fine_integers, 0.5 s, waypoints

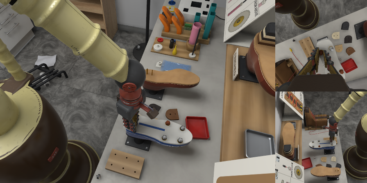R 486 187 189, 0 0 -100, 22 98 0, 15. Camera 634 -109 854, -23 54 -81, 92 39 -1
48573,18687,18887,3457,31198,-12,1482

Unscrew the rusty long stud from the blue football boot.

48496,18702,19013,-3043,31253,-19,2982
